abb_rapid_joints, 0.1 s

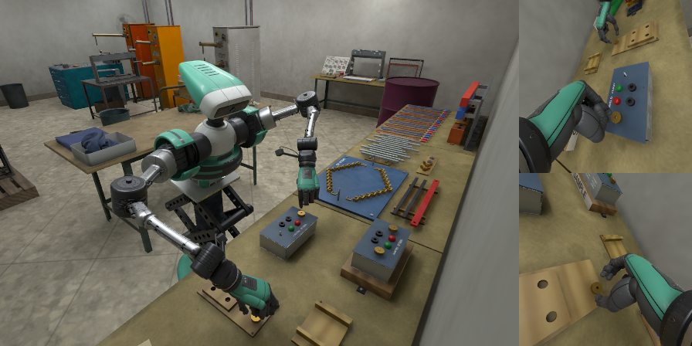R joints 112 64 -107 70 122 -55 -45, 620 -398 51, 0 0 -100, 77 64 0, 38, tips 15 21 124, 24 73 126, 6 74 125, -10 40 66, -22 39 60. L joints 131 36 -114 107 101 -40 14, 514 -7 123, 2 -2 -100, -56 83 -3, 0, tips 21 -44 80, 18 -48 125, 6 -44 75, -10 -40 66, -22 -39 60. Torso joints 175. Base. Camera 936 -762 721, -56 68 -48, 78 63 -1
T_ROB_R: MoveAbsJ [111.6,64.4,-107.0,69.6,122.4,-54.8,-45.4], vmax, fine, tool0;
T_ROB_R: g_MoveTo 37.7;
T_ROB_R: Set_thumb [14.8,20.6,124.2];
T_ROB_R: Set_index [24.0,72.9,125.6];
T_ROB_R: Set_middle [6.5,73.6,125.1];
T_ROB_R: Set_ring [-10.1,40.0,66.0];
T_ROB_R: Set_little [-21.6,39.4,59.5];
T_ROB_L: MoveAbsJ [130.5,36.0,-113.8,107.4,100.9,-39.9,13.6], vmax, fine, tool0;
T_ROB_L: g_MoveTo 0.0;
T_ROB_L: Set_thumb [20.9,-44.0,80.3];
T_ROB_L: Set_index [17.7,-47.7,124.5];
T_ROB_L: Set_middle [6.3,-43.7,74.8];
T_ROB_L: Set_ring [-10.1,-40.4,66.3];
T_ROB_L: Set_little [-22.2,-39.1,59.8];
Set_torso [174.7];
Set_base [0.0,0.0,0.0];

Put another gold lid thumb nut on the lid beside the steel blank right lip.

T_ROB_R: g_MoveTo 37.4;
T_ROB_R: Set_thumb [14.9,20.8,124.3];
T_ROB_R: Set_index [24.0,73.0,125.6];
T_ROB_R: Set_middle [6.5,73.7,125.0];
T_ROB_R: Set_ring [-10.1,40.0,66.1];
T_ROB_R: Set_little [-21.5,38.7,59.4];
T_ROB_L: MoveAbsJ [130.5,36.1,-113.4,107.2,101.7,-40.9,12.8], vmax, fine, tool0;
T_ROB_L: Set_thumb [21.6,-44.6,80.0];
T_ROB_L: Set_index [17.6,-47.5,124.8];
T_ROB_L: Set_middle [6.3,-43.7,74.7];
T_ROB_L: Set_ring [-10.1,-40.4,66.2];
T_ROB_L: Set_little [-22.2,-39.1,59.7];
